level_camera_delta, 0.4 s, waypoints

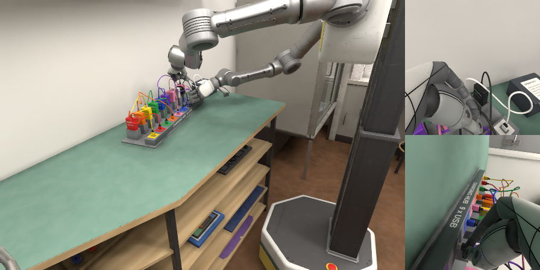R -92 493 1281, -84 48 24, -31 -7 -95, 0, tips 17 44 133, 18 60 135, 7 49 68, -11 46 60. L -106 389 1314, 39 81 43, 74 0 -67, 0, tips 19 -46 123, 20 -57 125, 7 -48 67, -11 -47 60. Base. Camera 1373, -2 48 88, 100 4 0

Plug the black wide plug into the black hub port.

R500510502498498498500t504534482i507465480m500500500r500499500 L499504501500500500501t504469480i507530476m500500500r500500500 B500500500
